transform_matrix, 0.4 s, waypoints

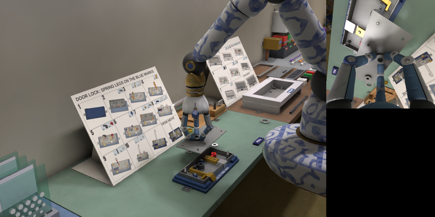R 444 98 908, -3 -2 -100, 98 -17 -3, 22, tips 0 -19 146, 15 9 146, -18 10 146. Base. Camera 71 1113 1426, 41 -84 -36, -90 -43 -2
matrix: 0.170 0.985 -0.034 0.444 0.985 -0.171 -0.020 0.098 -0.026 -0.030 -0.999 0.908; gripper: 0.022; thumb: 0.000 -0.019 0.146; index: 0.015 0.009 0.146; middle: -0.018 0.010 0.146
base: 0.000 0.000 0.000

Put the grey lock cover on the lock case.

matrix: 0.198 0.979 -0.042 0.418 0.980 -0.199 -0.019 0.145 -0.027 -0.037 -0.999 0.904; gripper: 0.007; thumb: 0.000 -0.002 0.137; index: -0.008 -0.002 0.133; middle: 0.004 -0.003 0.132
